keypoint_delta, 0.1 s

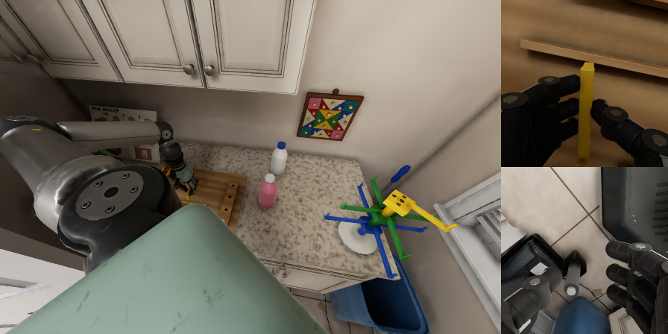R 239 1105 -303, -1 100 -1, -71 0 70, 40, tips 0 -30 145, 23 28 146, 0 28 146, -23 28 146. L -290 658 448, 5 100 -8, -100 5 4, 6, tips 0 13 144, 23 -11 146, 0 -11 147, -23 -9 146. Base. Head 45 48. Camera 1664, 0 74 67, 100 0 0

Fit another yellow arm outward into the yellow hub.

R500500500503500497497500503t500500500i500500500m500500500r500500500 L552495486508500500496500502t500476487i500514494m500513494r500514494 E500500
